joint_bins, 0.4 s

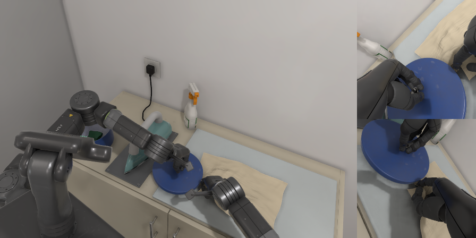R joints 102 59 -93 123 -107 57 -151, 467 -159 11, -2 -2 -100, 77 64 -3, 0, tips 33 78 94, 29 110 121, 5 40 64, -10 38 59, -22 37 55. L joints 107 18 -93 110 59 -88 93, 495 -12 40, 0 0 -100, -100 0 0, 6, tips 15 -37 124, 22 -53 125, 3 -62 124, -12 -53 121, -27 -55 109. Torso joints 174. Camera -12 -327 836, 62 41 -68, 58 -81 4

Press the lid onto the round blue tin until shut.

127 128 127 128 127 127 128 0 128 128 128 129 128 128 128 128 128 128 128 128 128 128 128 128 128 128 128 128 128 128 0 128 128 128 128 128 128 128 128 128 128 128 128 128 128 128 128
